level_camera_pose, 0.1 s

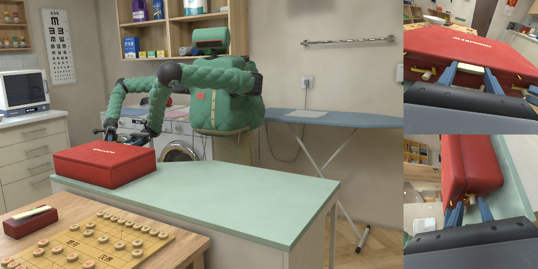R -549 504 1879, 13 39 -91, -43 85 30, 33. L -414 473 1773, -56 16 -81, -82 0 57, 60. Base. Camera 1375, -1 24 97, 100 5 0
R363626720513539409457585530033 L396618693444516419418500557060 B500500500

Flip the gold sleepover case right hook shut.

R363626720513539409457585530030 L396618693443517419418500557055
